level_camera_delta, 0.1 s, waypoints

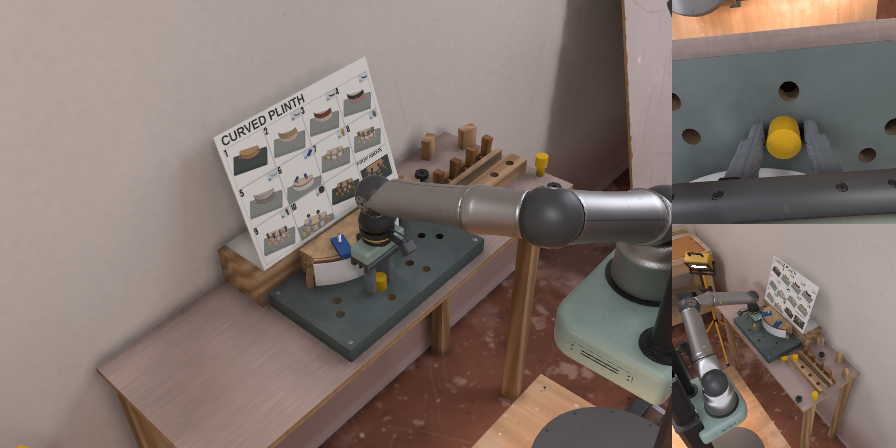R 13 1056 1118, 0 100 0, -70 0 -71, 38. Base. Camera 1958, -5 63 78, 100 7 0

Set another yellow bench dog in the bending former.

R508455508500499500500 B500501500
